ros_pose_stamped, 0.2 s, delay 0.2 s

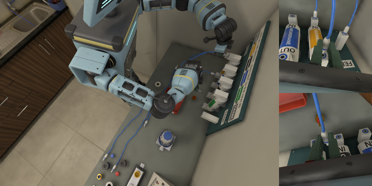R 525 -68 126, 33 -10 -94, 29 96 0, 13. L 623 122 264, 31 17 -94, 27 93 26, 14. Base. Camera 355 -533 935, -21 40 -89, 96 25 -12
right_pose: {position: {x: 0.5254, y: -0.0682, z: 0.1255}, orientation: {x: 0.142, y: 0.974, z: -0.025, w: 0.173}}
right_gripper: {position: 0.0132}
left_pose: {position: {x: 0.6227, y: 0.1224, z: 0.2643}, orientation: {x: 0.157, y: 0.971, z: 0.112, w: 0.140}}
left_gripper: {position: 0.0135}
base: {forward: 0.0000, left: 0.0000, turn_left: 0.000}

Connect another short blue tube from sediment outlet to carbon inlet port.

right_pose: {position: {x: 0.5254, y: -0.0681, z: 0.1258}, orientation: {x: 0.142, y: 0.974, z: -0.025, w: 0.173}}
right_gripper: {position: 0.0001}
left_pose: {position: {x: 0.6373, y: 0.1194, z: 0.2646}, orientation: {x: 0.157, y: 0.971, z: 0.112, w: 0.141}}
left_gripper: {position: 0.0000}
